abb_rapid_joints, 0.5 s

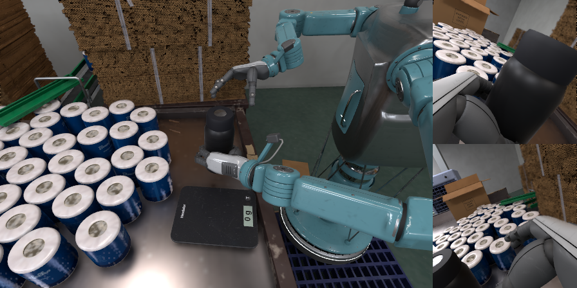R joints 98 -3 -92 96 -159 62 -29, 516 236 234, 16 86 -49, 98 -18 0, 96, tips 15 -13 123, 21 105 125, 4 106 126. L joints -16 77 10 109 132 -12 12, 522 351 134, 34 -85 -41, -92 -38 1, 68, tips 13 -6 125, 21 -88 125, 3 -91 125. Torso joints 210. Camera 408 781 565, 20 -71 -68, -96 -28 1
T_ROB_R: MoveAbsJ [98.4,-2.6,-92.1,96.4,-159.2,62.3,-29.4], vmax, fine, tool0;
T_ROB_R: g_MoveTo 96.0;
T_ROB_R: Set_thumb [15.5,-13.3,122.7];
T_ROB_R: Set_index [21.4,104.9,124.5];
T_ROB_R: Set_middle [3.6,105.6,125.7];
T_ROB_L: MoveAbsJ [-16.0,76.6,9.7,109.5,132.5,-12.0,12.1], vmax, fine, tool0;
T_ROB_L: g_MoveTo 68.4;
T_ROB_L: Set_thumb [13.3,-5.8,124.6];
T_ROB_L: Set_index [20.6,-87.8,125.3];
T_ROB_L: Set_middle [3.1,-90.8,125.4];
Set_torso [210.4];

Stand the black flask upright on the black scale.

T_ROB_R: MoveAbsJ [100.8,4.7,-90.1,106.1,-156.1,65.0,-30.2], vmax, fine, tool0;
T_ROB_R: Set_thumb [15.4,-12.6,122.8];
T_ROB_R: Set_index [21.5,106.7,124.3];
T_ROB_R: Set_middle [3.7,106.2,125.6];
T_ROB_L: MoveAbsJ [-19.5,65.6,23.1,95.7,132.3,-27.3,4.8], vmax, fine, tool0;
T_ROB_L: g_MoveTo 53.9;
T_ROB_L: Set_thumb [19.3,-49.8,114.6];
T_ROB_L: Set_index [20.2,-58.3,121.4];
T_ROB_L: Set_middle [4.0,-72.8,122.9];
